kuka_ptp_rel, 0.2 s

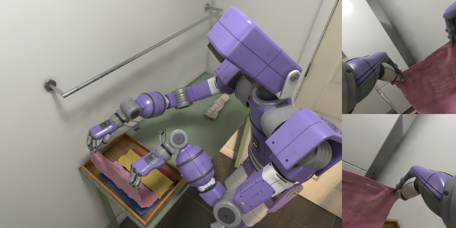R joints 59 33 -30 93 36 -48 13, 656 -167 229, 44 16 -88, 84 27 47, 0, tips 14 44 124, 22 52 126, 4 50 127, -13 47 122. L joints 52 3 -50 110 -35 -102 59, 526 17 230, 46 13 -88, -80 -37 -47, 0, tips 16 -42 126, 23 -53 126, 5 -48 126, -13 -47 122. Torso joints 483. Base. Camera 501 494 972, -18 -72 -68, -97 26 -2

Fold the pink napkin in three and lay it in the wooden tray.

R: PTP_REL {A1 -0.58, A2 0.23, A3 0.10, A4 0.28, A5 -0.08, A6 0.33, A7 0.04}
R: GRIP(0.5)
L: PTP_REL {A1 -0.43, A2 -0.02, A3 -0.33, A4 -0.04, A5 -0.37, A6 0.13, A7 0.35}
